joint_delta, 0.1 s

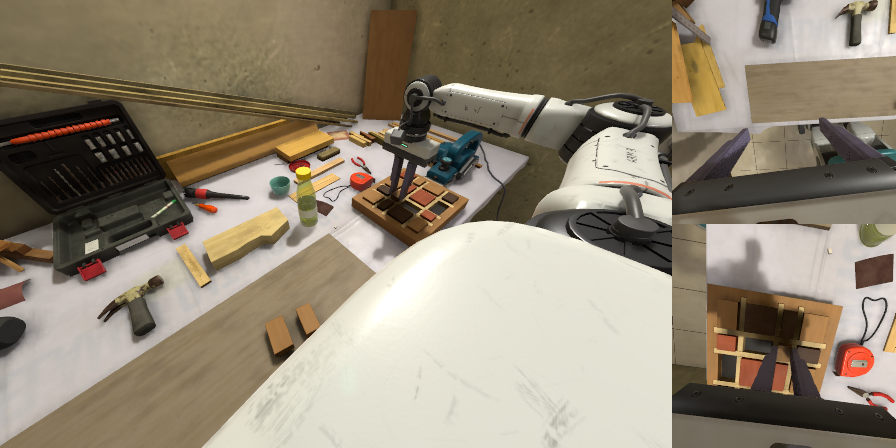R joints 79 94 -79 94 -90 90 -84, 353 -570 61, 1 -1 -100, 100 -8 1, 24. L joints 116 74 -84 121 113 -112 51, 330 331 225, 0 0 -100, 0 -100 0, 128. Torso joints 362. Base. Camera 125 -59 462, 48 -51 -71, -73 -68 0

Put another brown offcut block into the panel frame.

R496502497502500492500476 B500500500
